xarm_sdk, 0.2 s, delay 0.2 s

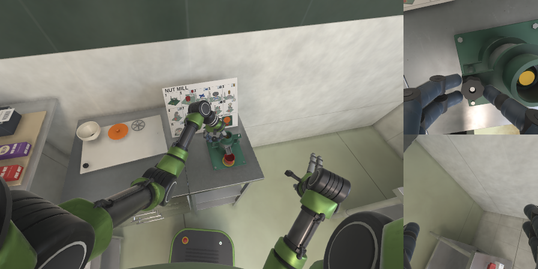R 387 -391 247, 69 -38 -62, 55 -30 78, 126, tips 0 -75 146, 12 74 147, -12 74 147. L 591 -27 133, 0 -1 -100, 0 -100 1, 24, tips 0 23 144, 12 -20 146, -12 -16 145. Base. Camera 103 5 918, 54 4 -84, 7 -100 0
right.set_servo_cartesian([387.0, -391.1, 246.9, 128.5, 0.1, 61.2])
right.set_gripper_position(850)
right.move_thumb(0.0, -74.9, 145.6)
right.move_index(11.5, 73.7, 146.7)
right.move_middle(-11.5, 73.7, 146.7)
left.set_servo_cartesian([591.2, -26.8, 132.6, 179.2, 0.1, 0.1])
left.set_gripper_position(164)
left.move_thumb(0.0, 23.4, 144.3)
left.move_index(11.5, -19.6, 145.9)
left.move_middle(-11.5, -16.5, 145.5)
base.move(0.0, 0.0, 0.0)

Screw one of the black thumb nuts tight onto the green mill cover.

right.set_servo_cartesian([387.8, -392.1, 246.3, 128.5, 0.0, 61.2])
right.move_thumb(0.0, -74.8, 145.6)
right.move_index(11.5, 73.6, 146.8)
right.move_middle(-11.5, 73.6, 146.8)
left.set_servo_cartesian([591.8, -28.6, 133.0, 178.1, -0.2, 38.9])
left.set_gripper_position(119)
left.move_thumb(0.0, 17.4, 143.2)
left.move_index(11.5, -14.7, 144.7)
left.move_middle(-11.5, -12.4, 144.2)
